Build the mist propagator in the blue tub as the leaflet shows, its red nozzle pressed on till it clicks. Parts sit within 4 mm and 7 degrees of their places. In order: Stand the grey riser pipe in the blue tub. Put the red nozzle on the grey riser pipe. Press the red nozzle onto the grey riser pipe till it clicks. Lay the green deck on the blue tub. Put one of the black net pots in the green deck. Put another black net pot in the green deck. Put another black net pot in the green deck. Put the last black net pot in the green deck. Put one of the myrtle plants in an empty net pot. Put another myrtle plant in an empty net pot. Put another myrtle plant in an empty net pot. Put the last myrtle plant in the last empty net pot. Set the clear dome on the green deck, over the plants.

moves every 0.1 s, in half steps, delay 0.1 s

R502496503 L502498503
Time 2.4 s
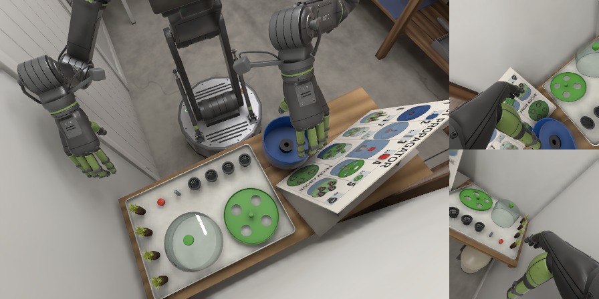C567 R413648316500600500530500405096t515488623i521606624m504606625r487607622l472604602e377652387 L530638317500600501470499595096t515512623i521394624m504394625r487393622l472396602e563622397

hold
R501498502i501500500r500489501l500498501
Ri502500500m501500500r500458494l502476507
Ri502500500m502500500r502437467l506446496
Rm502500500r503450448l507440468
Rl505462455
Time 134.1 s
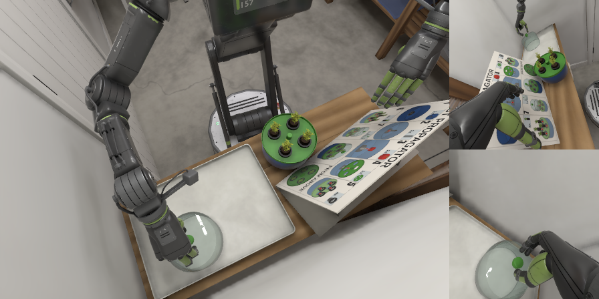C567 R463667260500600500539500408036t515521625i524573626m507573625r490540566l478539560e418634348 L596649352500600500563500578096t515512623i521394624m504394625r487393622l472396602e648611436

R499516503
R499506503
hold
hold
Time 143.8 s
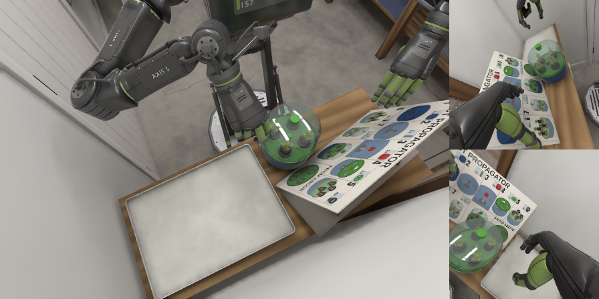C567 R507639322500600500552500415051t515514625i524580626m507579625r490540566l479539560e422618337 L596649352500600500563501578096t515512623i521394624m504394625r487393622l472396602e648611435

done
